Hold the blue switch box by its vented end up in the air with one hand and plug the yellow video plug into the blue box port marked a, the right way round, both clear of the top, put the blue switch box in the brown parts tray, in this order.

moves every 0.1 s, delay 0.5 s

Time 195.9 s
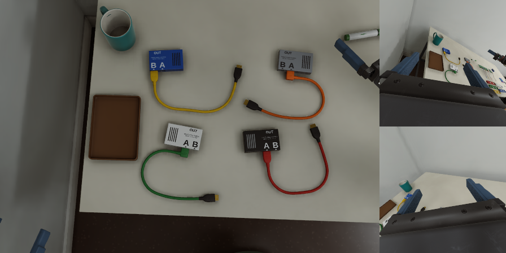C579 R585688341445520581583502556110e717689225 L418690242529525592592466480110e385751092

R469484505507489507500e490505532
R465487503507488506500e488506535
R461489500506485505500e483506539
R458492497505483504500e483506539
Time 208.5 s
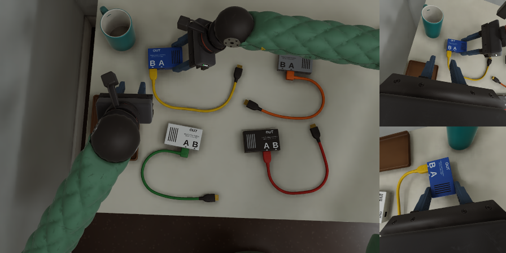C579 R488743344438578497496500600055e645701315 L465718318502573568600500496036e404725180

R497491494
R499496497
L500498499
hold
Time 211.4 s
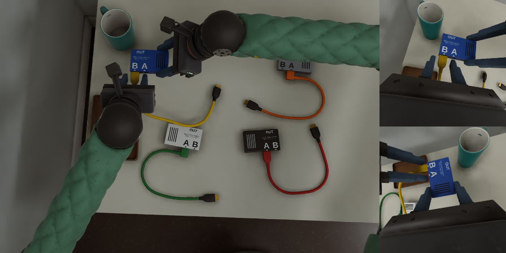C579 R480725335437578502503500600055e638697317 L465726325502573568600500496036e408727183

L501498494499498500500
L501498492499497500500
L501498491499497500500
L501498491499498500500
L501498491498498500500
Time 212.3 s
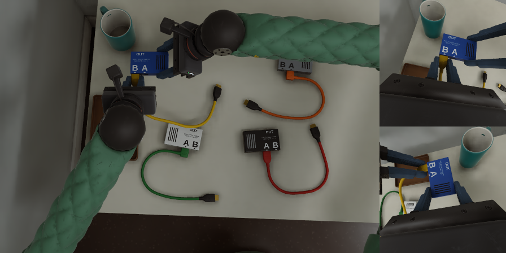C579 R480725334437578499500501600055e638697317 L465726324500574568600500500019e408727183

hold
L500498497
hold
L500498499
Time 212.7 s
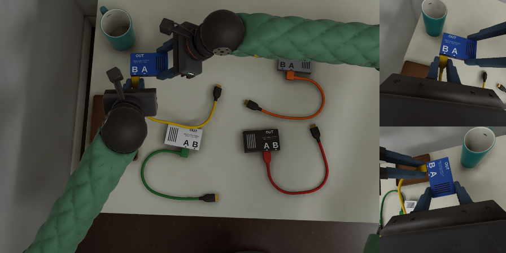C579 R480725333437578498499501600055e638697318 L465726322498574567600500503019e407727182

hold
L501498499
L504498499501501500500
L507498499502502500500
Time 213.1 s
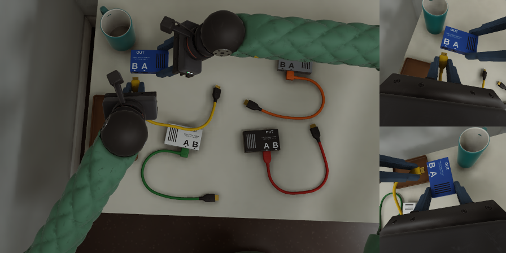C579 R480725335437578502503500600055e638697317 L465726320498575566600500503019e407727182

L511498500502503500500
L513498501502503500500
L510498502501503500500
L505498502
hold
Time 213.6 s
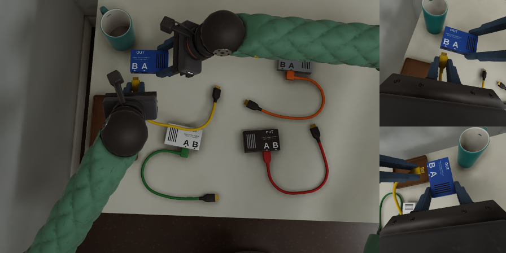C579 R480725335437578502503500600055e638697317 L466726320498575566600500502019e407727182

hold
hold
hold
hold
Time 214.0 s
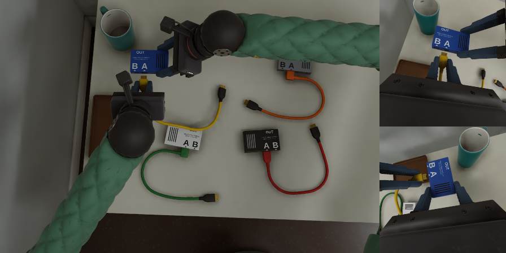C579 R480725335437578502503500600055e638697317 L471726321501573568600500498019e408728183

L501499499
hold
hold
hold
hold
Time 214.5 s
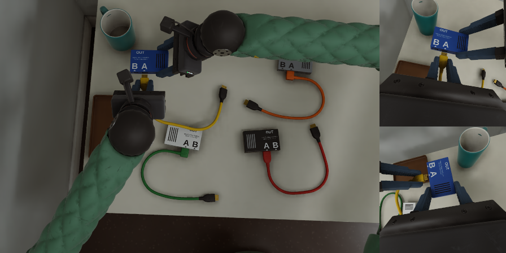C579 R480725335437578502503500600055e638697317 L471726322501573568600500498019e408728183

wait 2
L500498499501501499500
L499497500501501498500
L499498500
L500498501500501499500
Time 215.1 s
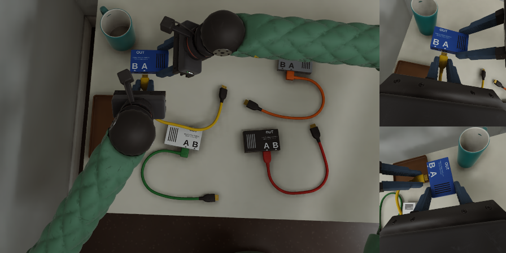C579 R480725335437578502503500600055e638697317 L471726322501573568600500498019e408728183

L500498502
L500497503501501500500
L500497503
L500498502501501500500
hold
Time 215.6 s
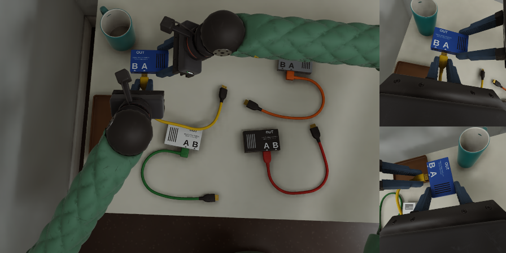C579 R480725335437578502503500600055e638697317 L471726322503573568600499497019e408729183

hold
hold
L500498501
L500498503501501500500
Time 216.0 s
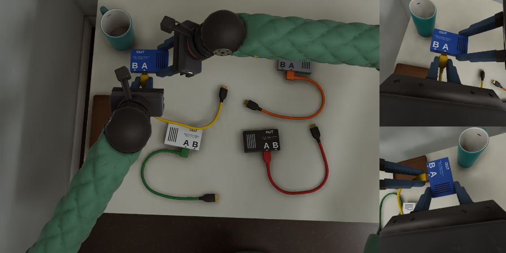C579 R480725335437578502504500600055e639697317 L471726324505573568600498495019e409729184

L500498506
L501498508502501500500
L501498509502502500500
L501498510502502500500
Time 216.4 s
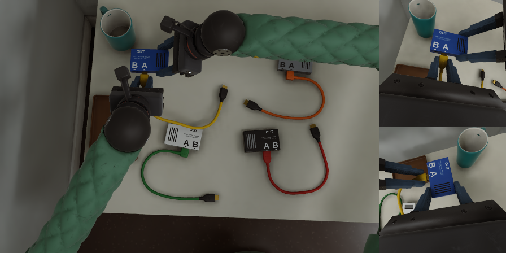C579 R480725335437578503504500600055e639697317 L471726324505573569600498495019e409729184

L500498509502502500500
L501498508
hold
L501498503502499500500
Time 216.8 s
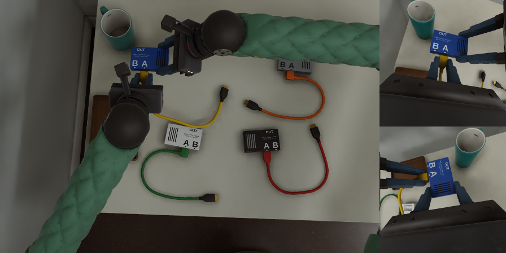C579 R480725336437578504506499600055e639696317 L471726326506572569600499493019e409728184

L501498497501498500500
L501498493500497500500
L501498492500497499500
L501498493500498499500
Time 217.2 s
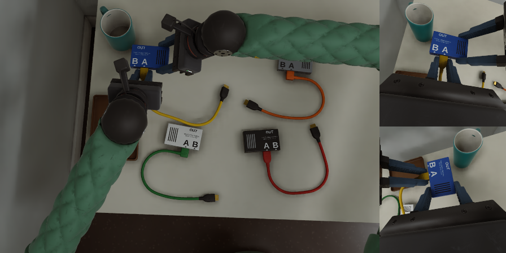C579 R480725337437578506508498600055e639696317 L470726328508572569600499490019e410728185

L501498495500499500500
hold
hold
hold
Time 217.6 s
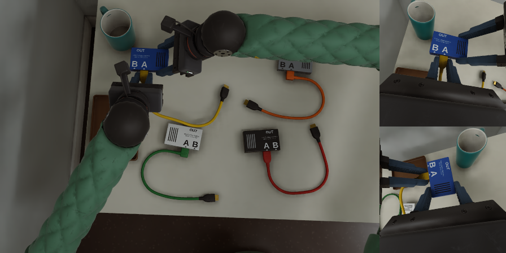C579 R480725335437578503504500600055e639696317 L470726326505573568600499493019e410728185

hold
hold
L501498497500500500510
L501498497500500500507
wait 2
L500498499
L500498499
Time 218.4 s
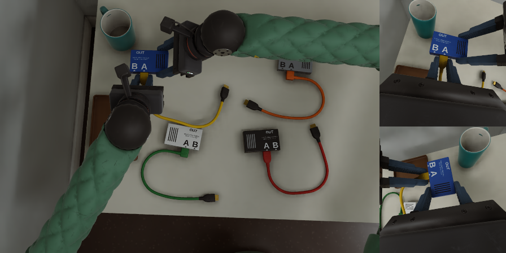C579 R480725334437578501503500600055e638697317 L470726325504573568600499495019e409728184

hold
hold
L500495496
L500492493
L499486487
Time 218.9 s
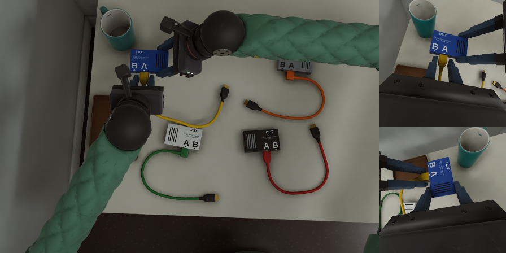C579 R480725335437578502503500600055e638697317 L471726325504573568600498495026e409728184

R500498498 L498481482500499500500
R497498495 L495476476499497500500
R493498490 L492473472499494500500
R487499481 L487471469499491500500
R481501474 L484471468498489500500
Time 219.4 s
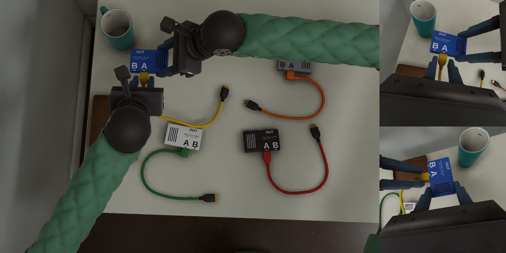C579 R480725335437578502503500600055e638697317 L471724323504573568600499495026e409728184

R476502468 L483470466498488500500
R473502465e471500510 L482470466498487500500e495491496
R474504465e471499508 L483470467498487500500e491486491
R476508467e472502508 L485473468498488500500e491480491
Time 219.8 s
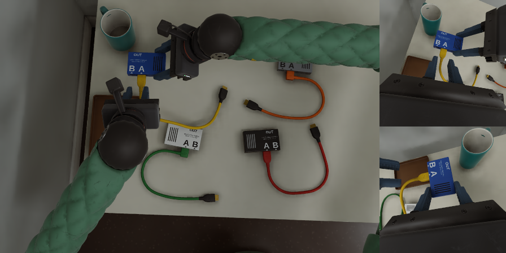C579 R477725331437578502503500600055e636697319 L467712311499573568600498504026e403722178

R480514472500499501500 L487476474499490501500e493483492
R483520476 L491483480499492501500e497490497
R486524481 L494489488499495500500
R489527484 L498495494
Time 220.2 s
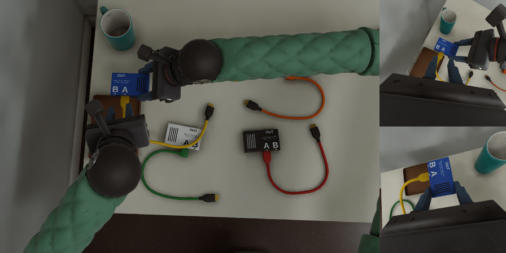C579 R466728317437578502503500600055e625697322 L459700297486575564597499522026e398715173

R493524489
R497522493
R499517496e495504501
R500513498e496502501
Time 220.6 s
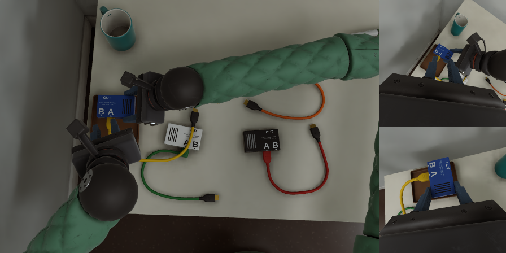C579 R458735308437578502503500600055e618698324 L455693289479576562594500533026e395709170

R500507499e496504500 L500499498
R500503499
hold
hold
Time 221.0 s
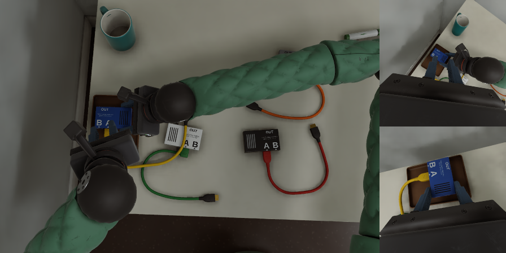C579 R456746304437578501502500600055e614702325 L455693288479576561594499534026e395709170

L500498499
hold
R500499499501500500515
hold
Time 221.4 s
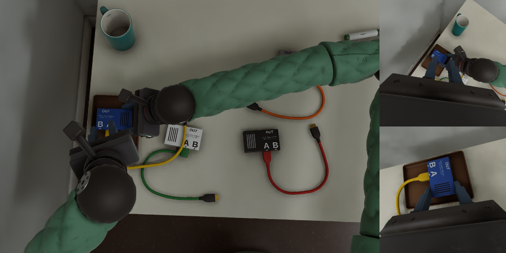C579 R455749304437578501502500600055e614702325 L455692288479576561594499534026e395708170

hold
R500498498
R500497498
R502494499
R504489499
